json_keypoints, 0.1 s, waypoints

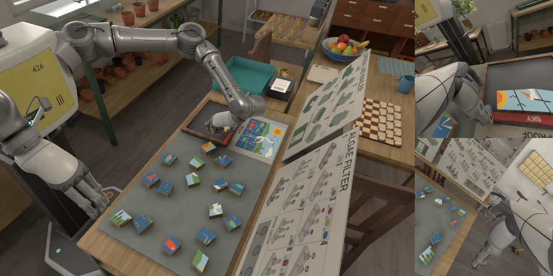R 486 -177 343, 0 0 -100, 100 0 0, 104, tips 9 -10 133, 25 112 135, 7 113 135, -11 113 131. L 553 417 67, -12 24 -96, 91 42 -1, 34, tips 14 -16 125, 16 -85 126, 7 -47 80, -11 -44 71. Base. Camera 874 -339 835, -32 63 -70, 89 46 1
{"right": {"points": [486.3, -177.1, 462.5, 424.3, -177.3, 342.6, 548.0, -177.3, 342.4], "thumb": [8.8, -10.0, 133.1], "index": [24.9, 112.2, 134.9], "middle": [6.5, 112.7, 135.3], "ring": [-11.4, 113.1, 131.3]}, "left": {"points": [568.0, 387.3, 182.4, 577.4, 428.0, 66.7, 528.6, 405.3, 67.3], "thumb": [13.8, -16.4, 124.8], "index": [15.8, -85.5, 126.4], "middle": [6.7, -47.2, 79.8], "ring": [-11.0, -43.6, 70.8]}, "base": [0.0, 0.0, 0.000]}

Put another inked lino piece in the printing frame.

{"right": {"points": [486.3, -177.6, 462.2, 424.3, -177.8, 342.3, 548.0, -177.8, 342.2]}, "left": {"points": [571.0, 375.3, 182.7, 577.1, 416.7, 67.0, 530.3, 389.5, 67.4], "thumb": [13.9, -16.2, 124.8], "index": [15.8, -85.4, 126.4], "middle": [6.7, -47.2, 79.9], "ring": [-11.0, -43.6, 70.1]}, "base": [0.1, -0.1, 0.000]}
